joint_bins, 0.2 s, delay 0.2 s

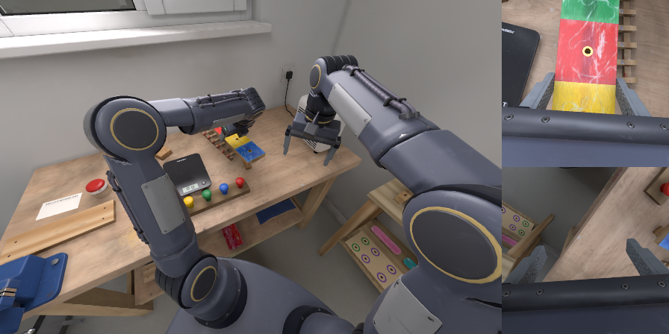R joints -54 36 -25 63 -2 94 32, 441 27 226, 0 0 -100, 0 100 0, 110. L joints -5 19 6 90 -59 71 -92, 524 326 158, 29 50 -82, 87 -50 0, 80. Torso joints 443. Base. Camera 43 35 575, 62 26 -74, 39 -92 0

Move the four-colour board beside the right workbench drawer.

127 128 128 128 128 128 129 255 129 127 128 129 128 127 127 161 128 152 102 112
